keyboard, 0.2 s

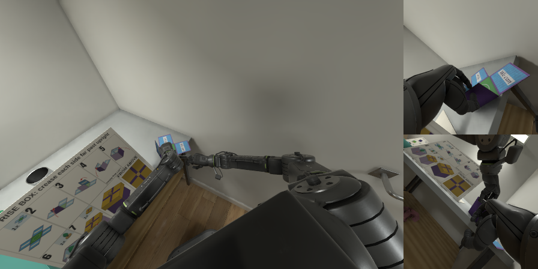R -62 662 352, -61 79 8, -78 -62 11, 11, tips 14 23 91, 14 56 92, 6 37 62, -8 34 55, -18 32 50. L -167 598 401, -13 95 30, 42 33 -85, 5, tips 15 -26 91, 15 -52 92, 6 -36 62, -8 -33 55, -18 -33 50. Base. Head -26 49. Camera 666, 0 75 66, 100 0 0

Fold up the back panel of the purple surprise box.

L> s1 i2 x3 thumb 0 -1 0 index 0 3 0
